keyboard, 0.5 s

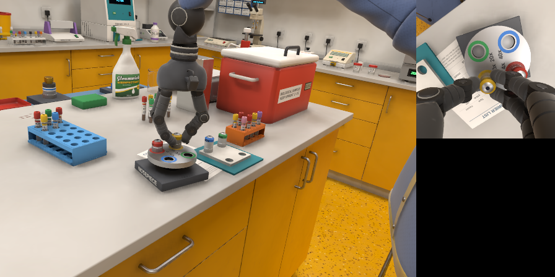R -40 294 767, 0 100 0, -96 0 -29, 12, tips 0 -18 176, 15 16 178, -15 17 178. Base. Camera 380, 4 36 93, 99 -10 0

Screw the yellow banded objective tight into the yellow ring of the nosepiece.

> a1 r11 w1 q25 z14 thumb 0 -16 3 index 0 14 1 middle 0 13 1
